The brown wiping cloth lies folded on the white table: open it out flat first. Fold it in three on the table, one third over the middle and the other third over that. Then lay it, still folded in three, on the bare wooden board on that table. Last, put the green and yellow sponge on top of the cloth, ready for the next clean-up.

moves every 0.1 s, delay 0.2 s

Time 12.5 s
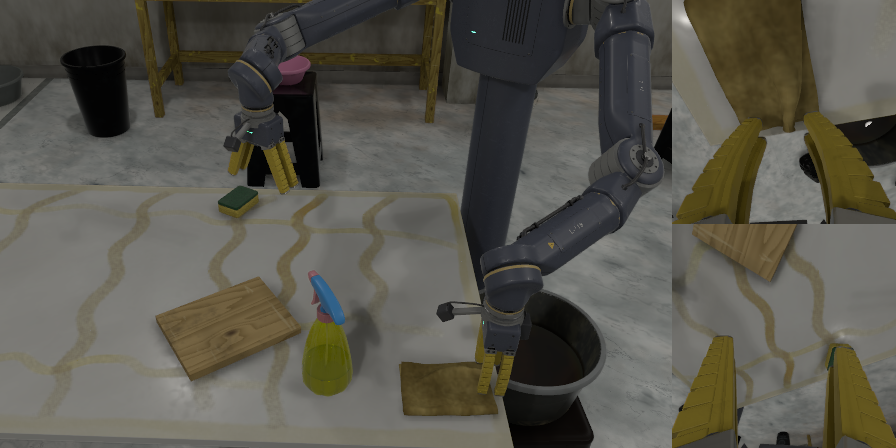C535 R460674539500600500417500556110e465626625 L569718444500600500513500599051e632646501

hold
L500500502
hold
L500500501
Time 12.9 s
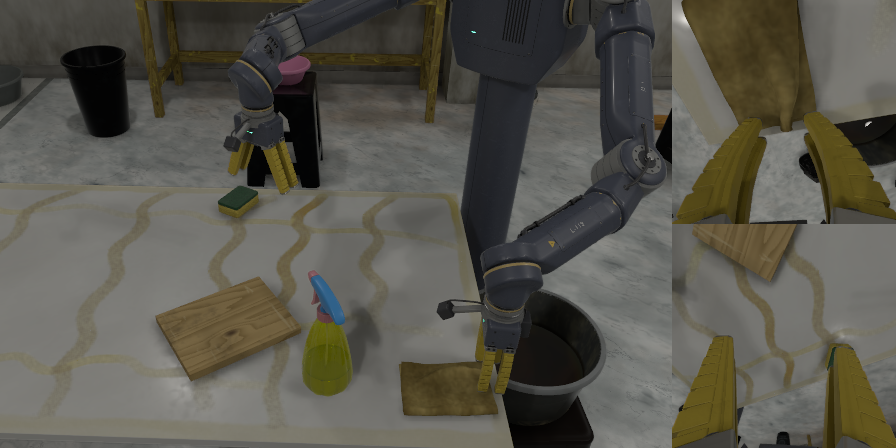C535 R460674539500600500417500556110e465626625 L569718444500600500513500599051e634646501

hold
hold
L502500501500496500500
L504500502500493500500
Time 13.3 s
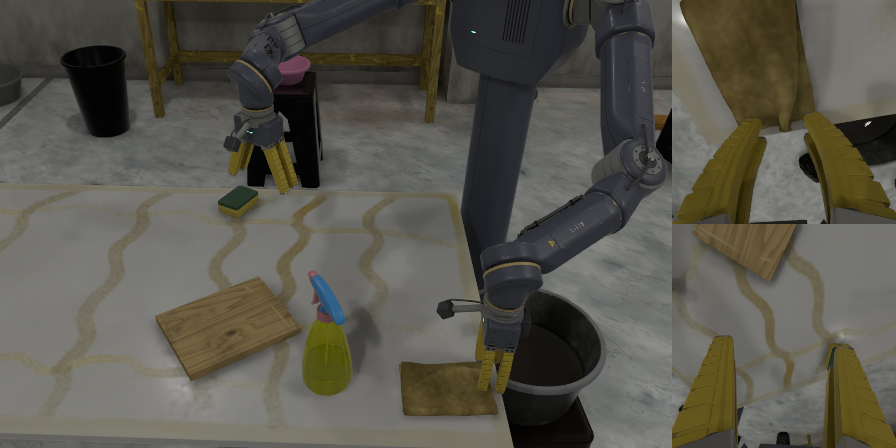C535 R460674539500600500417500556110e465626625 L569717445500600500513500599051e634646501

L505500502500491500500
L504499502500491500500
L502499501501494500500
L501500501
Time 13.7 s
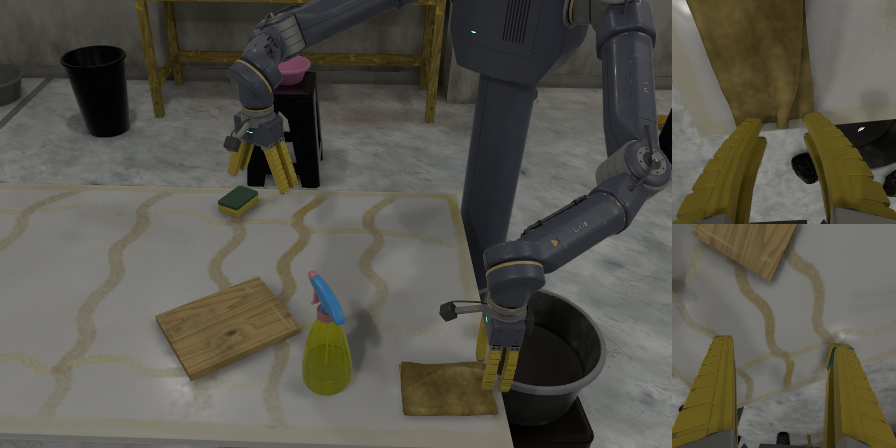C535 R460674539500600500417500556110e465626625 L571718446500600500502500600051e636647501

hold
L500500500
hold
hold
L499504499500500500460
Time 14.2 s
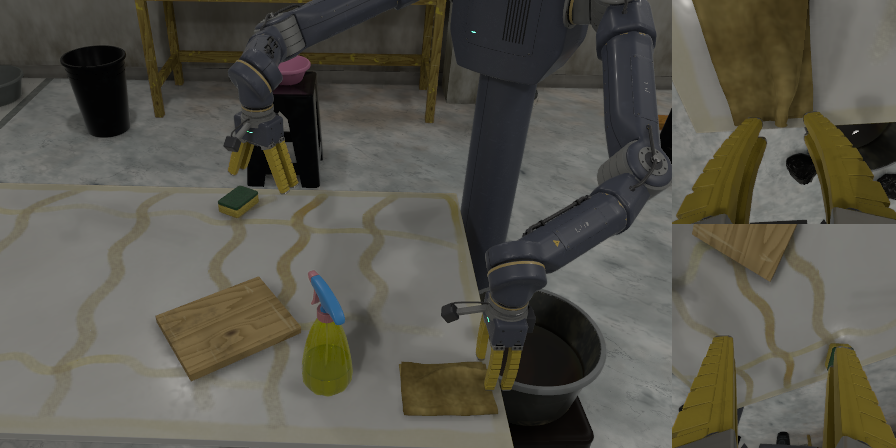C535 R460674539500600500417500556110e465626625 L571717446500600501499499600051e637647500

L499507498500500500460
L499506499500500500460
hold
L500500500499500500460
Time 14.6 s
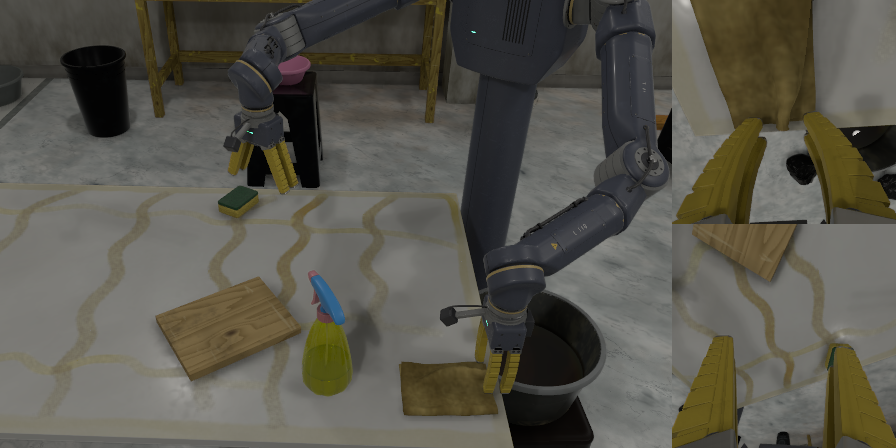C535 R460674539500600500417500556110e465626625 L571719445500600501499499600047e635647501

L500500500499500500470
hold
L501500500
hold
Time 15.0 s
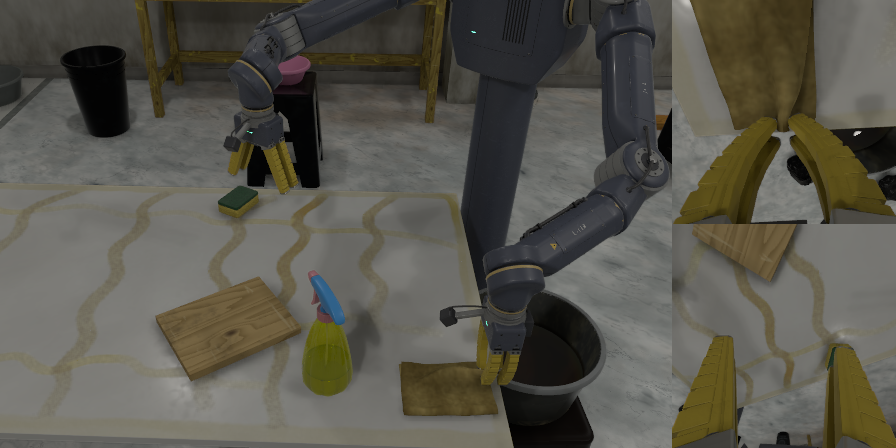C535 R460674539500600500417500556110e465626625 L571719446500600500499500600012e635647501

hold
hold
hold
hold
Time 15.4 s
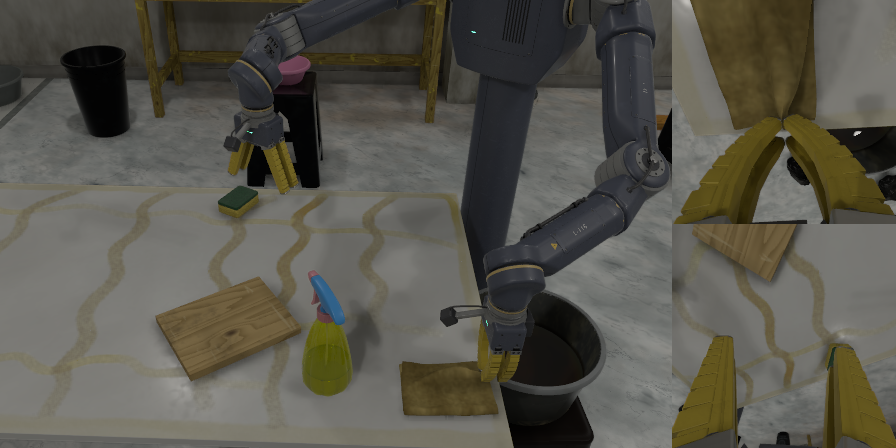C535 R460674539500600500417500556110e465626625 L571719446500600500499500600000e636647501

hold
hold
L499496500
L497492499
L495488498
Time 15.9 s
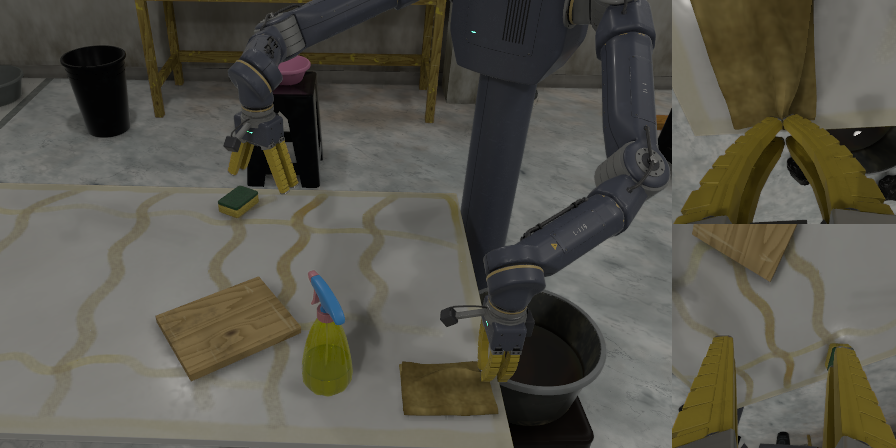C535 R460674539500600500417500556110e465626625 L571719445500600500499500600000e636647501

L494487499
L496491499
hold
hold
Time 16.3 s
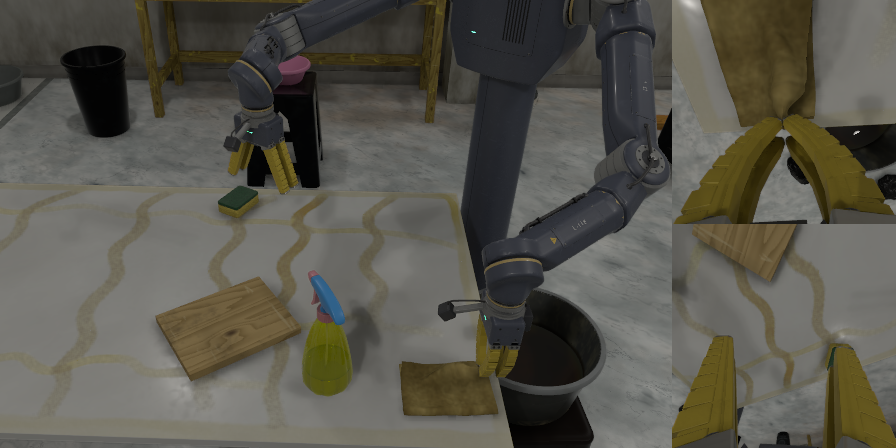C535 R460674539500600500417500556110e465626625 L569715445500600500499500600000e635645500

hold
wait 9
R503499500497498500460 L495492499
R506498500494495499460 L491484497
R510497501490493499460 L487478497
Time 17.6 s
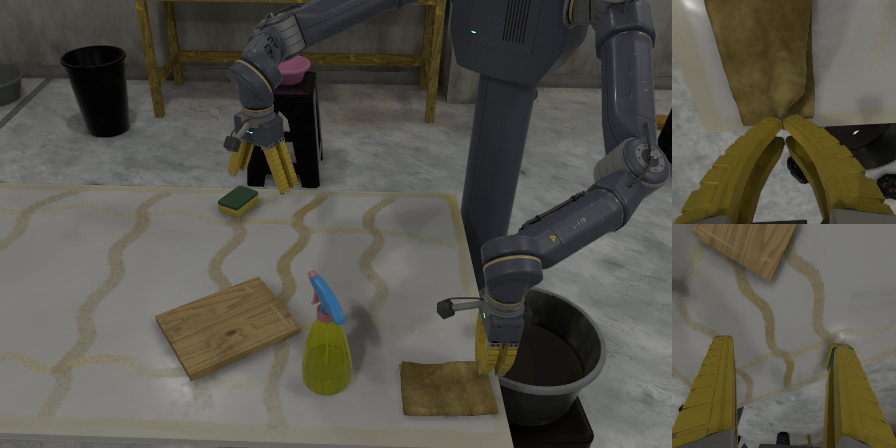C535 R460674539500600500417500556110e465626625 L569714445500600500499500600000e634645500

R512496501488491499500 L488478497
R513496502487490499460 L489476498
R513496501486490498460 L490473499
R514495501486490498468 L491469502
